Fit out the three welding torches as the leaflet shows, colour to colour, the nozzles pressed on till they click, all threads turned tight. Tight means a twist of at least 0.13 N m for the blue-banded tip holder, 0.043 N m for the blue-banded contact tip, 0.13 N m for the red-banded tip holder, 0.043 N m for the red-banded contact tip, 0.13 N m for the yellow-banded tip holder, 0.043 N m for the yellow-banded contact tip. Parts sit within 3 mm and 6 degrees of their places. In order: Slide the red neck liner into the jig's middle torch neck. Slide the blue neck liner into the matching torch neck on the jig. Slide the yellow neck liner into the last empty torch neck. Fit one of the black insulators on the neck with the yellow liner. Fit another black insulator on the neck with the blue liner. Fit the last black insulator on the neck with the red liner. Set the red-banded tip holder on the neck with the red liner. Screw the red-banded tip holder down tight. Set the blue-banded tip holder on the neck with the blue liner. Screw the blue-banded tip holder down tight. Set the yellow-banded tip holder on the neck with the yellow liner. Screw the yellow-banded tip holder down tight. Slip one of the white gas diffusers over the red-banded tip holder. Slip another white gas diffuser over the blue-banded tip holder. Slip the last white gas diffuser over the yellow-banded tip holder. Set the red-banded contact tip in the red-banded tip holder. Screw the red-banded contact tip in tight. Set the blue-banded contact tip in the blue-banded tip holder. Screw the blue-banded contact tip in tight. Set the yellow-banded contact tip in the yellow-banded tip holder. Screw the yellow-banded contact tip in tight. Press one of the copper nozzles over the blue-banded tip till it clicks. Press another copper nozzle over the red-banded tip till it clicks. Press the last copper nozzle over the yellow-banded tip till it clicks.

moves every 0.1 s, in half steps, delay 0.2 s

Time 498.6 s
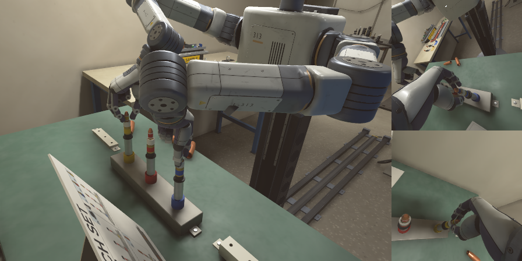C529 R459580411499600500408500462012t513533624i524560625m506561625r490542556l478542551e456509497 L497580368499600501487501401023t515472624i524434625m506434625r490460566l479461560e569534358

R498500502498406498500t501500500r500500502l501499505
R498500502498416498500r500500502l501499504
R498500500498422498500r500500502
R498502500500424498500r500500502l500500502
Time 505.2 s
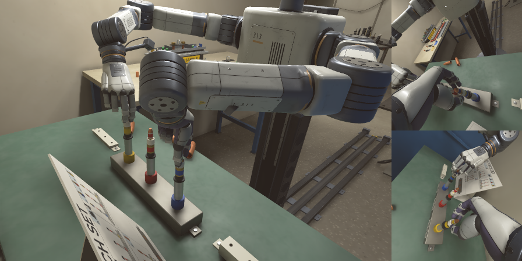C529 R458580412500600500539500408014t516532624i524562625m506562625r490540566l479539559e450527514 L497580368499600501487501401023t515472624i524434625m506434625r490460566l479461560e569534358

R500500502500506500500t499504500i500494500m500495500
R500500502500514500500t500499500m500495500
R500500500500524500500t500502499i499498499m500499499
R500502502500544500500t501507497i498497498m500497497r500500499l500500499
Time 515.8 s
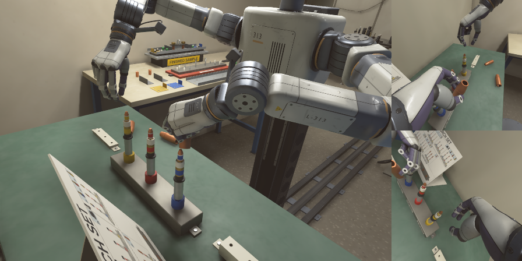C529 R451568420500600500468499405022t515528624i524565626m506565625r491540566l479539559e452513526 L499574385501581558600500498020t516469624i524434625m508435625r490458556l478458551e604546349

L495480442540496501500
L497498468524496500500
L500506486512498500500
L500506498504500500500
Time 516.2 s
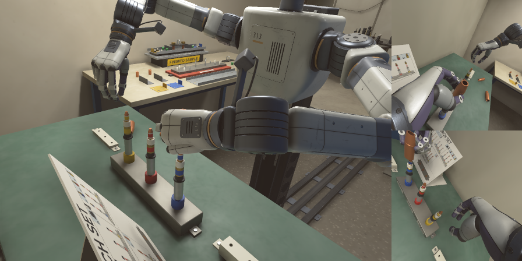C529 R451568420500600500468500405022t515528624i524565626m506565625r491540566l479539559e452513526 L498564369498555584600500502020t516469624i524434625m508435625r490458556l478458551e601551350

hold
hold
hold
hold
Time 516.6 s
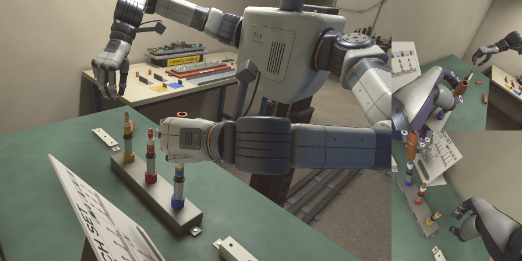C529 R451568420500600500468499405022t515528624i524565626m506565625r491540566l479539559e452513526 L497565367498550587600500502020t516469624i524434625m508435625r490458556l478458551e600553351

L500500500498500500500
L502502500
L502504500496500502500
L502506500494500502500
L500510500e508496500
L500514502
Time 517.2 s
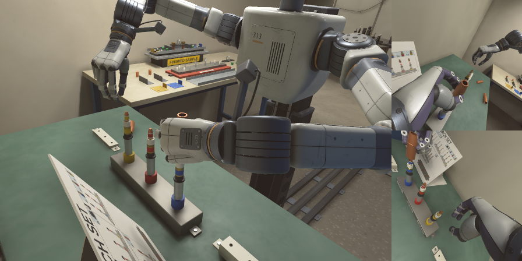C529 R451568420500600500468499405022t515528624i524565626m506565625r491540566l479539559e452513526 L498565367498551586600501502020t516469624i524434625m508435625r490458556l478458551e600553351

L500524500
L500530500
L500538500
L500540500
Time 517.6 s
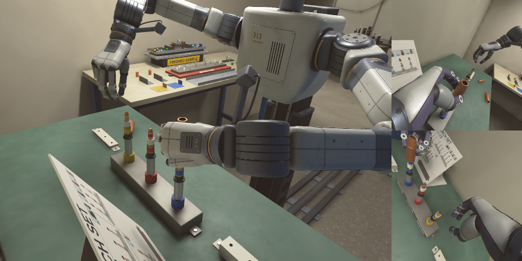C529 R451568420500600500468499405022t515528624i524565626m506565625r491540566l479539559e452513526 L498569367497553585600501502020t516469624i524434625m508435625r490458556l478458551e601553351

L500542500
L500542500
L500540500
L500538500
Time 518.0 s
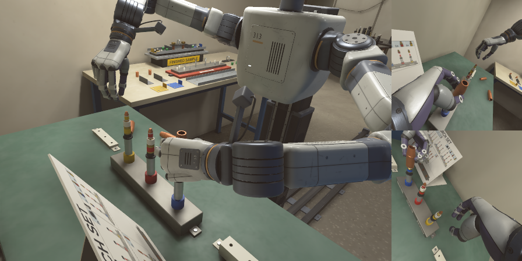C529 R451568420500600500468499405022t515528624i524565626m506565625r491540566l479539559e452513526 L498577367497553585600501502020t516469624i524434625m508435625r490458556l478458551e600557352

L500530500
L500526500i498519493m497521490r500499500e500504502
L500520500
L500522500
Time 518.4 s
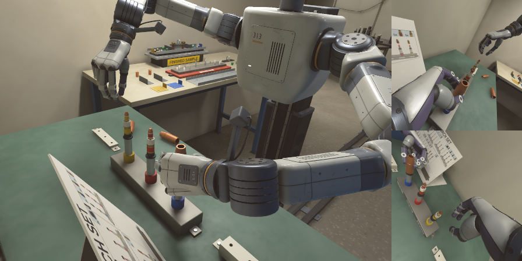C529 R451568420500600500468499405022t515528624i524565626m506565625r491540566l479539559e452513526 L498585367497553585600501502020t516469624i524434625m508435625r490458556l478458551e600561353

L500528500t502462481m499520491
L502534500
L502534500
L502536500t502462481m501519491
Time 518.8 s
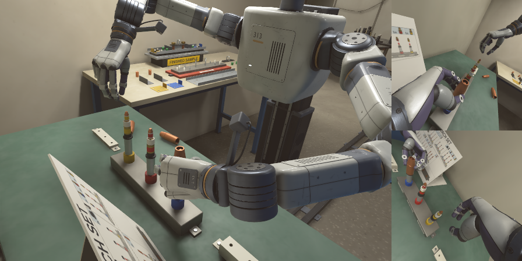C529 R451567420499600499468499405022t515528624i524565626m506565625r491540566l479539559e452513526 L497586367497553585600503503020t518469624i525434625m505436625r490457556l478458551e599561353

hold
hold
hold
hold
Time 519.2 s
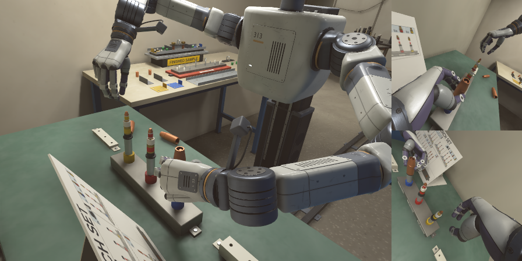C529 R451567420499600499468499405022t515528624i524565626m506565625r491540566l479539559e452513526 L497587367496552585600503502019t521469624i526433625m505436625r490457556l478458551e599562353

hold
L502524504
L502520502
L500514502
L500508502
L500502502
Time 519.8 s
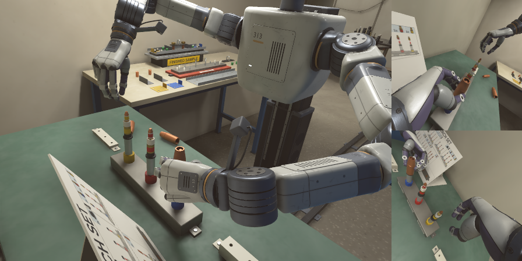C529 R451567420500600499468499405022t515528624i524565626m506565625r491540566l479539559e452513526 L498587367496552585600503502019t521469624i526433625m506435625r490457556l478458551e599562353

L500496500
L500492500
L500490500
hold
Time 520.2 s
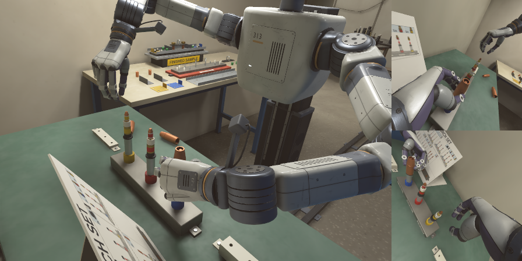C529 R451568420500600500468499405022t515528624i524565626m506565625r491540566l479539559e452513526 L498587367497553585600502502019t519469624i526434625m505435625r490457556l478458551e600561353

hold
hold
Lt504462481i496520493
hold
hold
L500498500500500500500
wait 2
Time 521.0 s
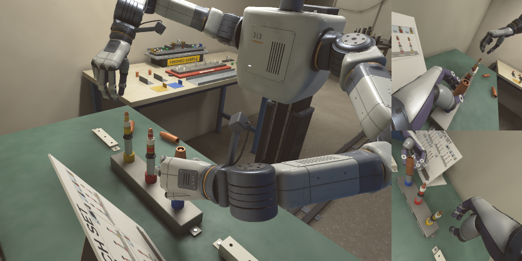C529 R451568420500600500468500405022t515528624i524565626m506565625r491540566l479539559e452513526 L498586367497553585600501502019t518469624i524434625m505435625r490457556l478458551e600561353

Lt505462481
R502504504500500498500t500491500i500510500m500510500 L500500502t503475491i498512497m501512495
R508512510500500496500t500490500i500511500m500511500 Lt500496499i500502499m500502499
R516524522498500492500 Lt500502500i500498500m500498500
R527540537496502486500 Lt500503500i500496500m499496500
R539556553494502482500 Lt499509499i500492500m500492500r500501501l500501501
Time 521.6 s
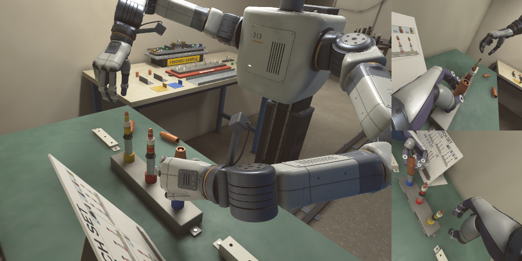C529 R452569421501600500468500405039t515520624i524574626m506574625r491540566l479539559e452513526 L498586367497553585600501503022t518471624i525433625m505435625r490457556l478458551e600561353

R547568563492502478500 Lt498510500i499492500m501491500r500502504
R551574569492502476500 Lt498507500i499497500m501496500l501502505
R553580571491502472500e516546580 Lt498502500i499501500m501499500r500501507l501501504
R555578571491502472500e521542574 Lt499499500
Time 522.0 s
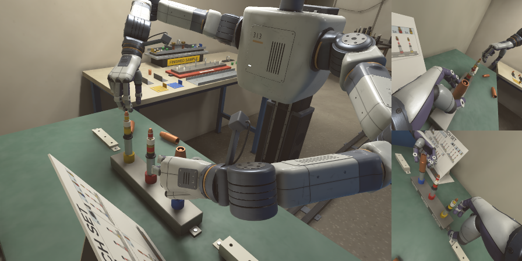C529 R460581431514599494467500406043t515518624i524576626m506576625r491540566l479539559e453520537 L498586367497553585600501502039t516480624i524425625m505426625r490459558l478459552e600561353

R555580571491502474500e525542574 Lr500500504l500499503
R553580571491502474500e529542569 Lr500500502l500500503
R551578569491502474500 L500498498r500500502l500500502
R547574561492502478500 Ll500500502
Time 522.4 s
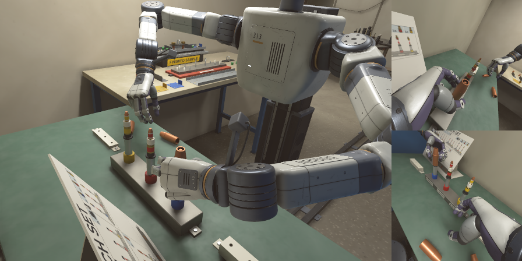C529 R472597446532594488465500406043t515518624i524576626m506576625r491540566l479539559e457530552 L498586367497553585600501503038t515480624i524427625m506427625r490459564l479460557e600561353

R537564547494502482500 Ll500500501
R527550533496500488500
R514532518498500494500
R506518508 Ll501501501
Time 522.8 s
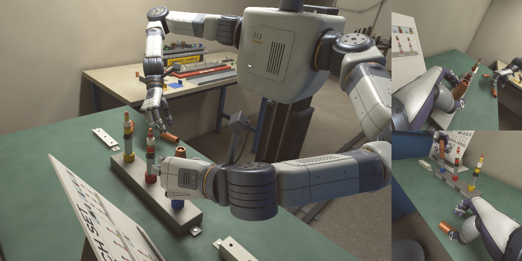C529 R482611457545588483464500407043t515518624i524576626m506576625r491540566l479539559e462536563 L498586367497553585600501502038t515480624i524427625m506427625r490459566l478460559e600561353

R500508502500500498500
hold
hold
hold
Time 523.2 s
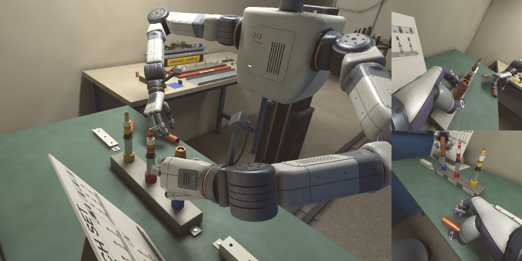C529 R483614459547586482464500407043t515518624i524576626m506576625r491540566l479539559e463538564 L498586367497553585600501502038t515480624i524427625m506427625r490459566l479461560e600561353

hold
R500504498
R502508498
R502516500500500502500
R502522500
R500524500
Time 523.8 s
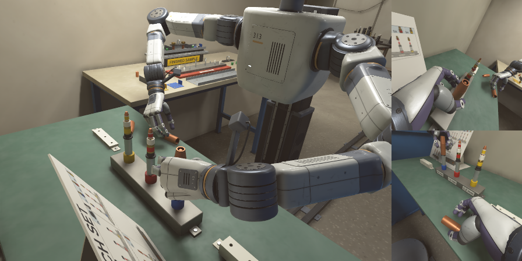C529 R483615458547586482464500407043t515518624i524576626m506576625r491540566l479539559e463538564 L498586367497553585600501502038t515480624i524427625m506427625r490459566l479461560e600561353

R500522500
R500516500
R500510500
R500506500
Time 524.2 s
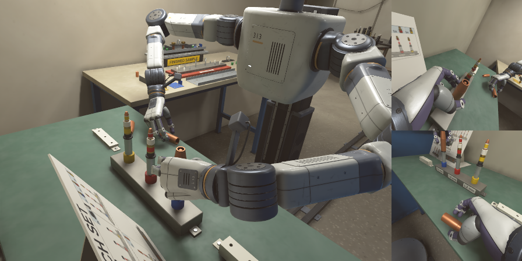C529 R483619458546587482464500407043t515518624i524576626m506576625r491540566l479539559e462539562 L498586367497553585600501502038t515480624i524427625m506427625r490459566l479461560e600561353

hold
hold
hold
Rt500506500i500494500m500496500
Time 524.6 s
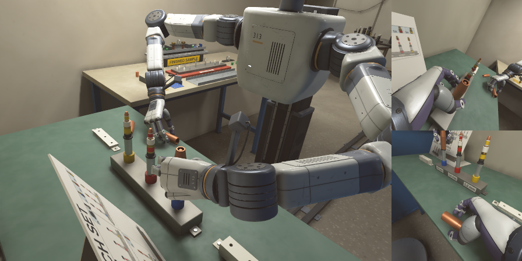C529 R483621458546587482464500407043t515518624i524576626m506576625r491540566l479539559e461540561 L498586367497553585600501502038t515480624i524427625m506427625r490459566l479461560e600561353

hold
Ri500494499m500496500
Rt500504500i500494499m500496500
Rt500503500i500495500m500496500
Rt500503500m500496500
